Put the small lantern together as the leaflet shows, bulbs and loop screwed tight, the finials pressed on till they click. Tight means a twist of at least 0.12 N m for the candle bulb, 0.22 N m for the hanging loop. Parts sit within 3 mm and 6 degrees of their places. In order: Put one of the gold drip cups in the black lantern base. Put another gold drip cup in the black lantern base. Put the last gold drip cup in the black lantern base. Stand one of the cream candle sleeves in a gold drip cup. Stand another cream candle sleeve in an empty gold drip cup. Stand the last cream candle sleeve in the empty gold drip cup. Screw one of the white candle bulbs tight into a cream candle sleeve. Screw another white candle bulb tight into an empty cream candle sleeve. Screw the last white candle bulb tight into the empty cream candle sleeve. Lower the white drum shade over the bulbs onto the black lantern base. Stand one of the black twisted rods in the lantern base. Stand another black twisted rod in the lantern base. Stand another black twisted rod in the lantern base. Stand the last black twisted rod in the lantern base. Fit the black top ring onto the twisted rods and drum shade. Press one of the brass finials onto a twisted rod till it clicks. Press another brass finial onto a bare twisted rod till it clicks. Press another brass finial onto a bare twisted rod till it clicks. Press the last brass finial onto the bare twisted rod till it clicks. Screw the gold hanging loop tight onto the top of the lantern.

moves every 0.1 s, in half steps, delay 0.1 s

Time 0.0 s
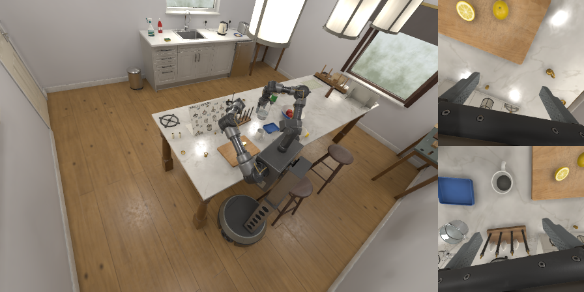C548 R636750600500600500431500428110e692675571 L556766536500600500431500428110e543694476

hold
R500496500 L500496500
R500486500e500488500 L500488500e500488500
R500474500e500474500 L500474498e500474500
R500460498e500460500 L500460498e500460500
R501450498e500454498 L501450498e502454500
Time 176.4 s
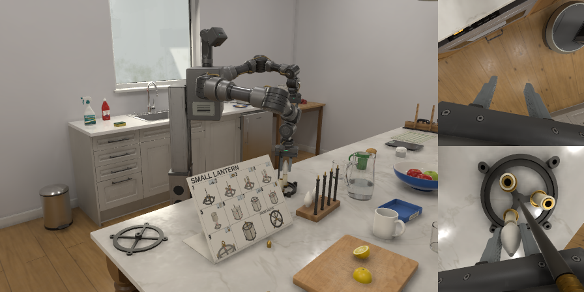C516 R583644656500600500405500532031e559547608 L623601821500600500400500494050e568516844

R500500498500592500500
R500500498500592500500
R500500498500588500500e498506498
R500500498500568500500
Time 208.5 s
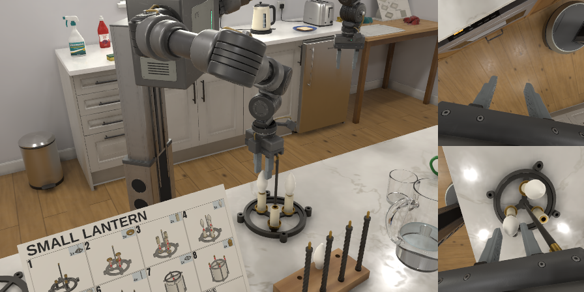C528 R528657505500600500568500426034e507558456 L623625654500600500401500517050e576541689

R500498500500384500500
R498498501502384499500
R498498501502386499500e497494499
R500500500500384500500
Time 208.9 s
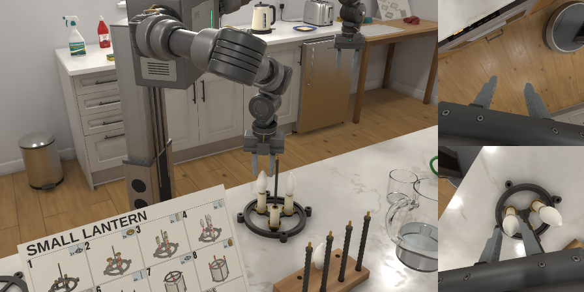C528 R528657505500600500600500495034e507557456 L623626654500600500401500517050e576541689

R500500500500388500500
R500500500500416500500
R500500500500446500500
R500500500500464500500e503494503
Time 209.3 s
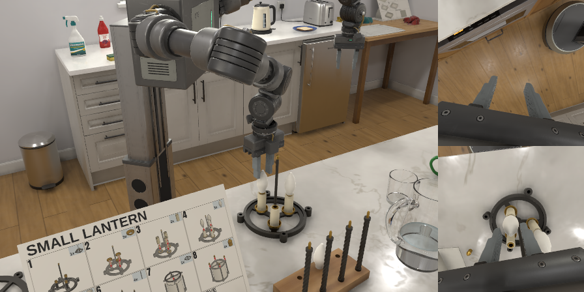C528 R528657505500600501578499562034e507557456 L623626654500600500401500517050e576541689

R497500499500468500500
R499500498500468500500
R501500502500470500500e506486504
R501500504500476500480e528444528
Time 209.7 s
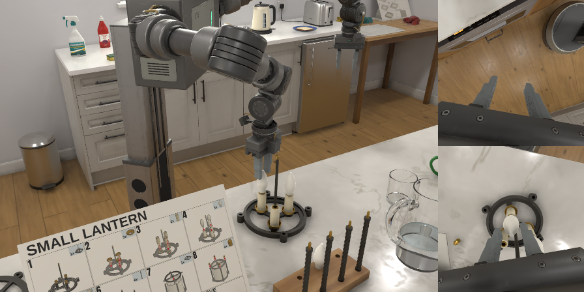C528 R528657505500600500561500579034e508556456 L623625654500600500401500517050e576541689

R500498500e530434534
R499496498500500500500e513466518
R498498501500536500500e485524484
R498498501500578500500e473554469
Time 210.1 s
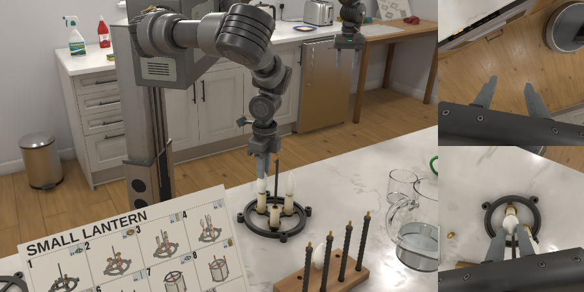C528 R528657505500600500553500585021e512548461 L624626654500600500401500517050e576541689

R500498500500606500500
R500498500500614500493
R500500500500616500500
R500500500500616500500
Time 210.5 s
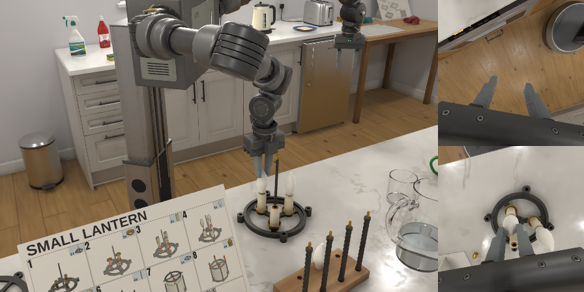C528 R528657505500600500592500540020e509555457 L623625653500600500401500517050e576541689

R500500500500614500500
R500500500500616500500e500498500
R500500500500614500500
R500500500500616500500
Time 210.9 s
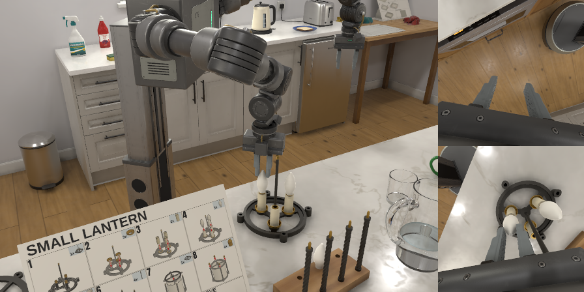C528 R528657505500600500593500463020e508556456 L623625654500600500401500517050e576541689

R500500500498616501500
R500500500498614501500
R502500499498614501500e503502501
R502500499499614498500
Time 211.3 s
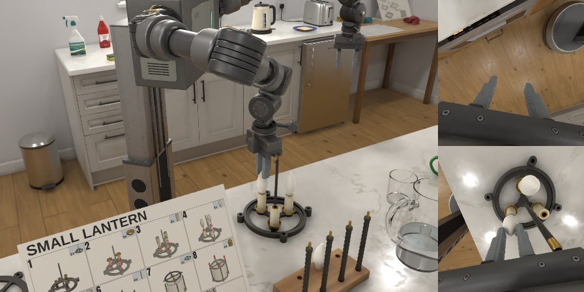C528 R528657505500600500540500408020e507558456 L623625654500600500401500517050e576541689

R502500499499614498500e500498500
R502500499497616499500
R502500499498614501500
R502500499500614500500
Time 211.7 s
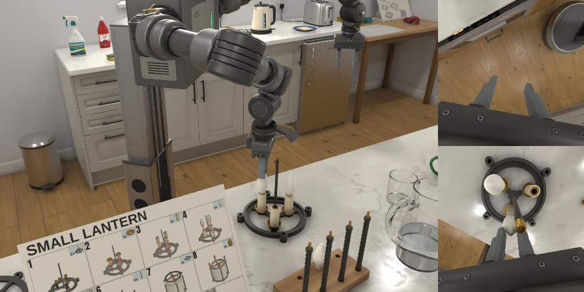C528 R528657505500600500464500407020e508558456 L623625654500600500401500517050e576540689

R501500497500614500500e497500499
R501500497500614500500
R501500497498616501500
R501500497498614501500
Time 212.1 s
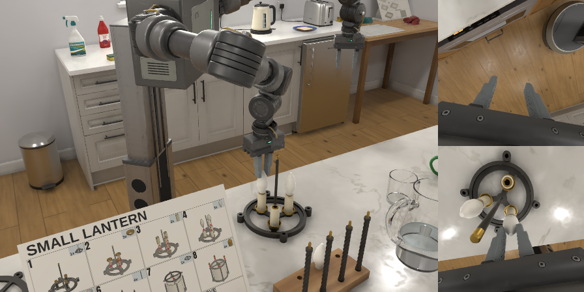C528 R528657505500600500409500459020e507558456 L623626654500600500401500517050e576541689

R499500498498614501500e500500500 Le500498500
R499500498500610500500
R499500498500580500500
R499500498498538501500
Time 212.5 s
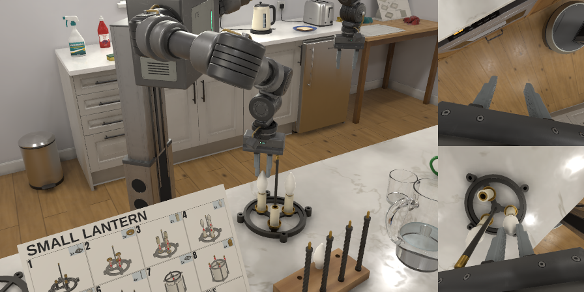C528 R528657505500600500406500534020e507559456 L623625654500600500401500517050e576541689

hold
hold
R499500498500500500500
R499500498500500500518
hold
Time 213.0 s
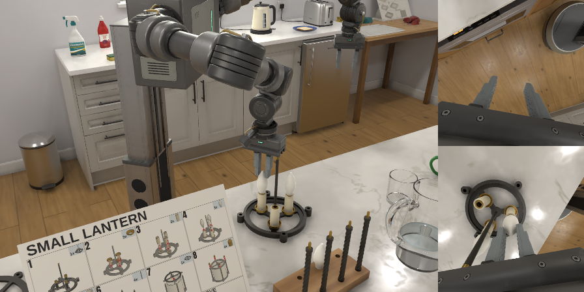C528 R528657505500600500413500549020e507560456 L623626654500600500401500517050e576541689

R499500498500484500500
R500500500500446500500
R500500500500412500500e503492501
R500500500500394500500
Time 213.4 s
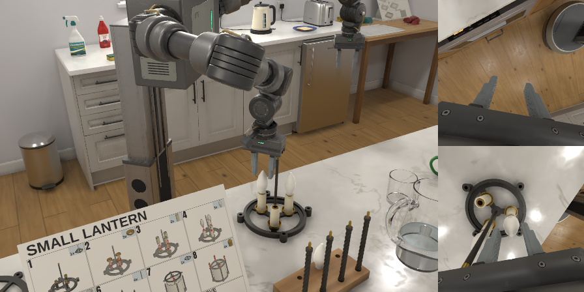C528 R528658504500600500407500537038e507560456 L623625654500600500401500517050e576541689

R500498500500392500500
R498500501500392500500
R498500501500392500500e503492501
R500500500502392499500
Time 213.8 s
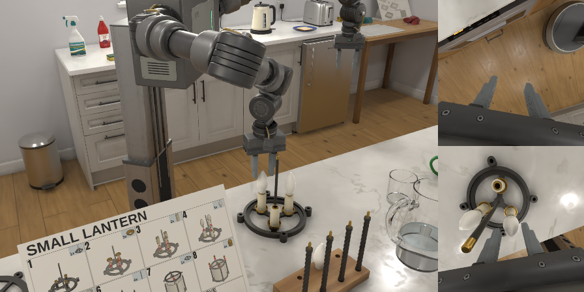C528 R528657504500600499406499466038e507559456 L623626654500600500401500517050e576541689

R502498499500394500500
R500500500500394500500
R501500502500394500500
R498500501500394500500e499492498
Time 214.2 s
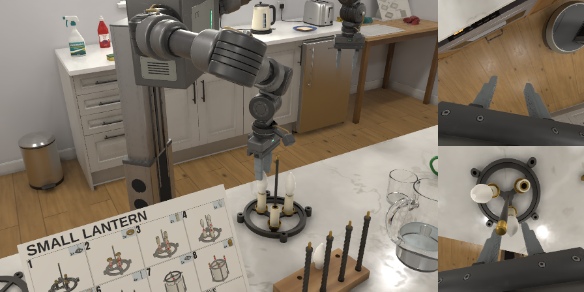C528 R528657504500600499452499412038e508558456 L623625654500600500401500517050e576541689

R498508501500408500500
R500526500500446500500
R500544500500480500500
R499552498
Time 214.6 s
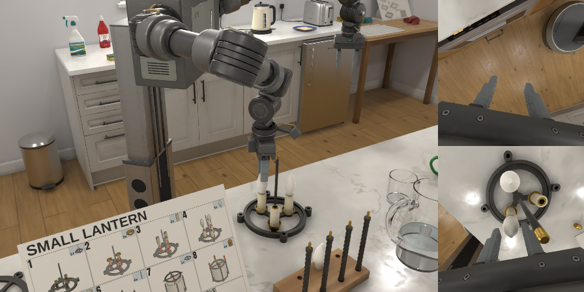C528 R528659505500600499510499400038e508559457 L623625654500600500401500517050e576541689

R499546498
R500526500
hold
hold
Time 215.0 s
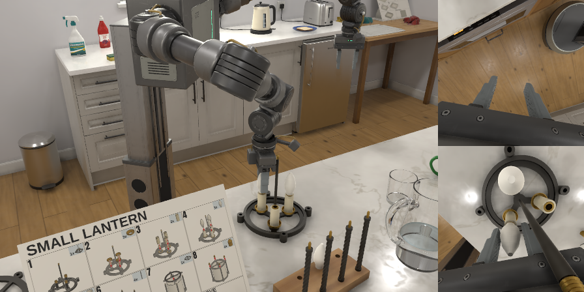C528 R528668504500600499511499401038e509566457 L623626654500600500401500517050e576541689

R498498501500500500489
hold
hold
hold
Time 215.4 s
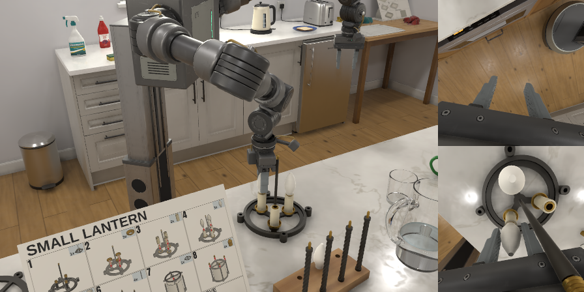C528 R528668505500600499511499401032e509566457 L623625654500600500401500517050e576541689

hold
hold
R500500500500514500500
R500500500500546500500
R500500500500576500500e499500498
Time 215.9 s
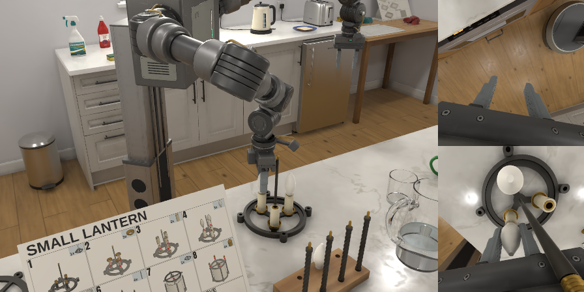C528 R528668505500600499505499400031e509566457 L623625654500600500401500517050e576541689

R500500500500590500500
R500500500500592500500
R500500500500592500500
R500500500500584500500e496504495
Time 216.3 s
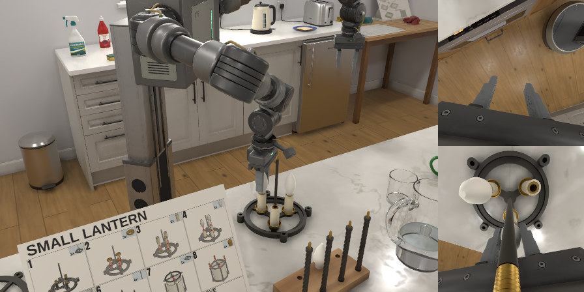C528 R528668505500600499448499415031e509566457 L623626654500600500401500517050e576540689

R500500500500560500500
R500500500500538500500
R500500500500528500500
R500500500500526500500
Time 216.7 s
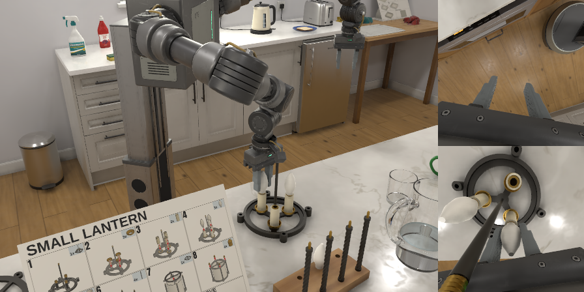C528 R528668505500600500421500439032e508567457 L623625654500600500401500517050e576541689

R500500500500526500500
R500500500500522500500
hold
hold
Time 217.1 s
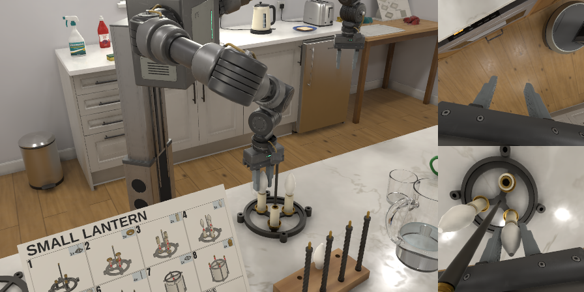C528 R528668505500600500413500451031e508568456 L623625654500600500401500517050e576541689

hold
R500500500500502500510
R500500500500502500504
hold
hold
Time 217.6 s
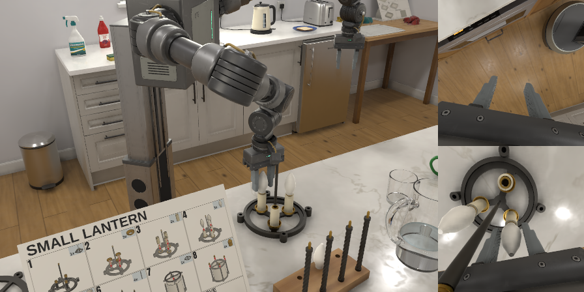C528 R528668505500600500412500452041e508568456 L623625654500600500401500517050e576541689

hold
hold
R500488500
R500460500
R500428500499500498515e496442495 Le500500500
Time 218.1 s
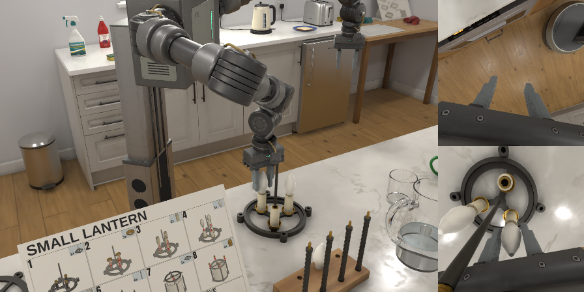C528 R528667505500600500412500453035e508567456 L623626654500600500401500517050e576541689

R501400497499502498500e489420493
R502386493500506500500e480412493
R506380487501516502500e471412492
R509394479501526502500e467426491
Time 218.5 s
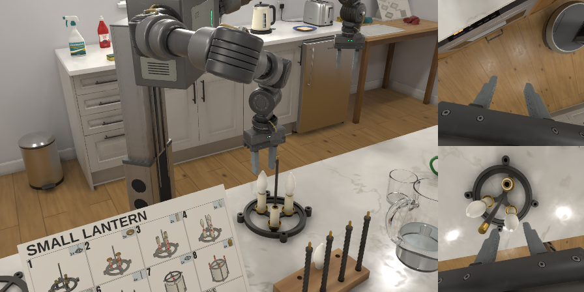C528 R528650504501600500411500454050e505554455 L623626654500600500401500517050e576541689

R515424471500538500500e466446489
R517458461500548500500
R522484451501560502500
R526502443501568502500
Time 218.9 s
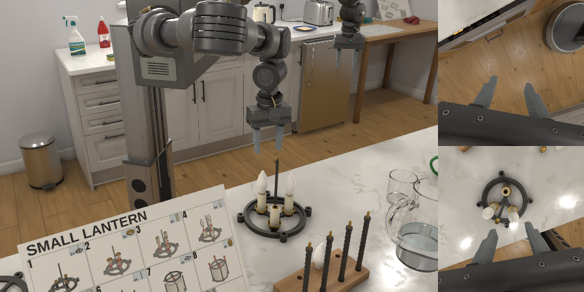C528 R531634499501600500403501476050e498543453 L623626654500600500401500517050e576541689

R529518440500574500500
R528526438498576501500
R529528440498576501500
R529528440500576500500e491516493
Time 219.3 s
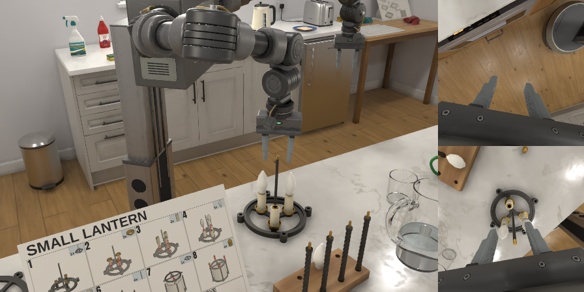C528 R536636487500600500403500524050e494546449 L623625654500600500401500517050e576541689

R529528440499574498500
R528528438497576499500
R529528440498574501500
R529528440500574500500
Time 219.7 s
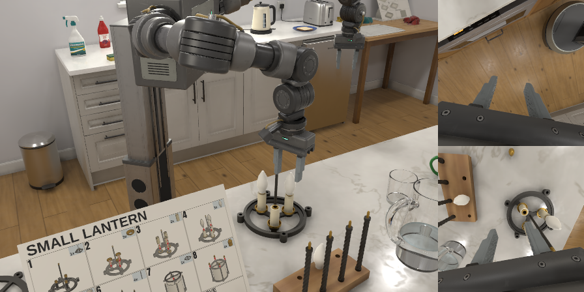C528 R542642475500600500428500569050e493550448 L623625654500600500401500517050e576541689

R529528440499574498500
R528528438499576498500
R528528438500576500500e510520503
R529528440498574501500e517518506
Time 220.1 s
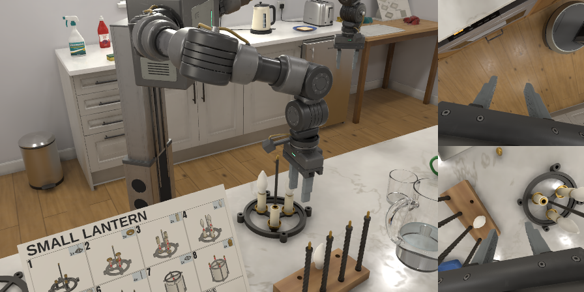C528 R547648463500600500472500596050e494555448 L623625654500600500401500517050e576541689

R529528440498576501500e520522507
R529526442497572499500e521524509
R526526445499568498500
R522524451499560498500
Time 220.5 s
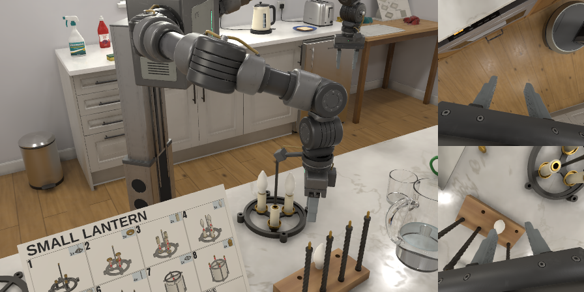C528 R553653451499600500523500597050e498559450 L623626654500600500401500517050e576541689

R517518459500550500500
R514514469498540501500
R511510479498526501500
R507506489499516498500
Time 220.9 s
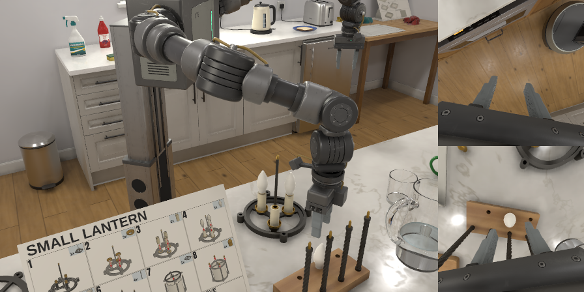C528 R557657443499600501556500583050e502564452 L623625654500600500401500517050e576541689

R502502495
R499500498
hold
hold
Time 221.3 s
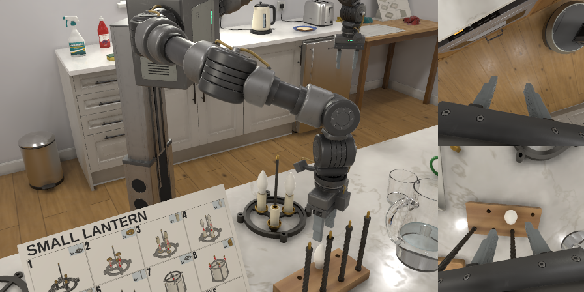C528 R558658441500600500562500578050e502565453 L623626654500600500401500517050e576541689

R500522500
R500546500498498501500
R500562500
R502562499
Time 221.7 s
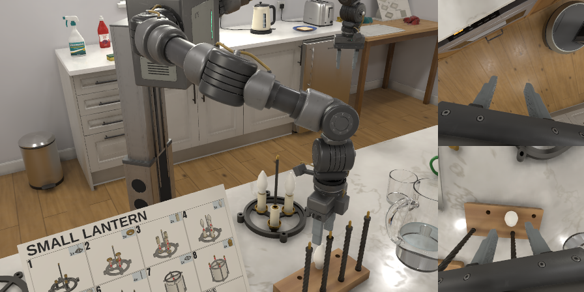C528 R558662441500600500562500579050e503568453 L623625654500600500401500517050e576541689

R499560498
R500558500
R500552500
R500546500
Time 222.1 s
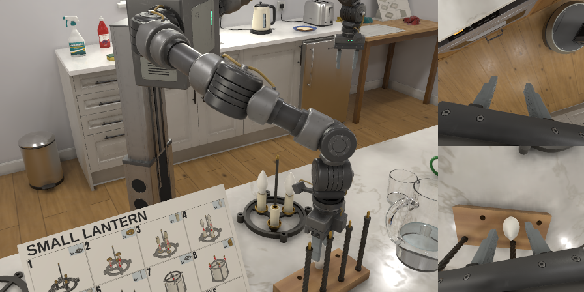C528 R558674441500600500561500579050e506576456 L623625654500600500401500517050e576541689

R500528500
hold
R500500500500500500500
R498498501500500500460
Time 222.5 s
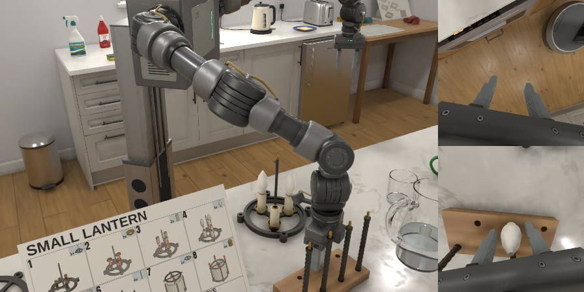C528 R558681441500600500561500579050e507580458 L624626654500600500401500517050e576541689

R498498501500500500460
R500500500500500500460
R500500500500500500460
hold
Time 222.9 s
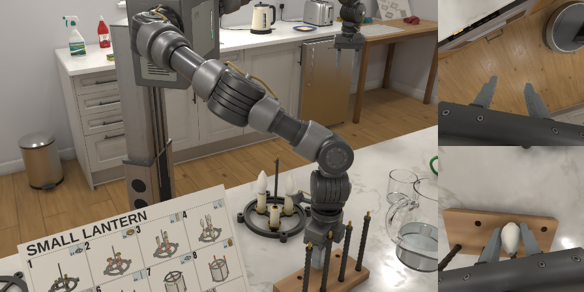C528 R558680441500600500561500579032e507580458 L623625654500600500401500517050e576541689

hold
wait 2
R500472500e495474491
R500438500e491450482
R500404500
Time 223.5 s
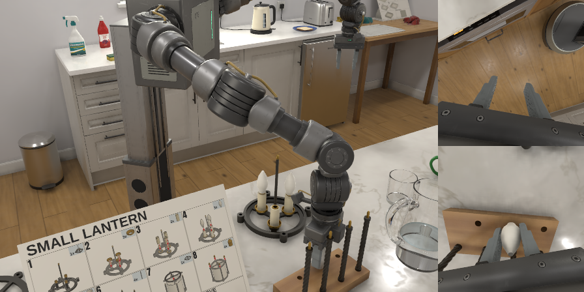C528 R558679441500600500561500579031e507579457 L623626654500600500401500517050e576541689

R499392503502498499500
R495402508502492499500
R492424514501480502500
R493454515501460502500
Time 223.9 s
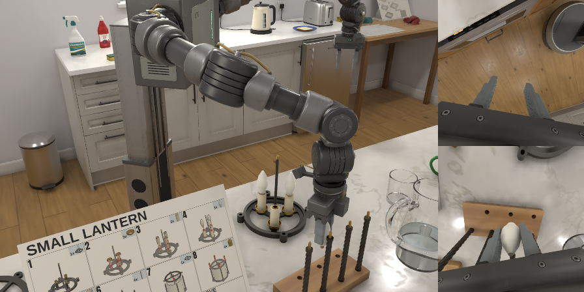C528 R558660442501600500560499580031e502566453 L623625654500600500401500517050e576541689

R494476513501444502500
R494492513500432500500
R493494515500426500500e494482496
R492496518500426500500e497476499
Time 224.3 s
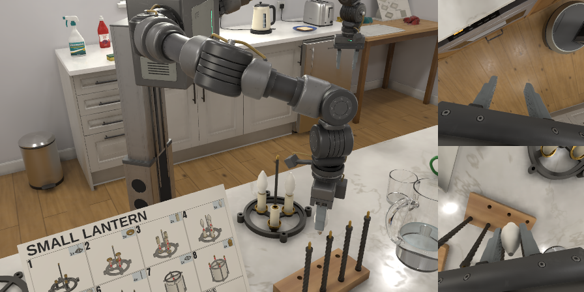C528 R556653444500600500529500596031e500561451 L623626654500600500401500517050e576541689

R490496519500426500500
R491498521500426500500
R491500521500424500500
R489500521500424500500
